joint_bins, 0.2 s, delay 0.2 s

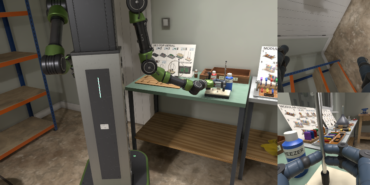R joints 89 2 64 116 -45 -35, 159 -797 838, 1 -100 1, -100 -1 1, 2, tips 0 -11 128, 12 9 130, -12 9 130. L joints 2 -50 137 1 -67 -2, 315 222 882, 87 0 -50, -50 0 -87, 126, tips 0 75 145, 12 -74 147, -12 -74 147. Torso joints 637. Base. Camera -1258 -238 1367, 93 3 -37, 1 -100 -6

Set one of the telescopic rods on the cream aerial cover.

128 128 128 128 128 128 21 128 125 128 128 131 128 128 131 128 129 128 128 128 128 127 255 128 128 128 128 128 128 128 128 128 128 128 128 128
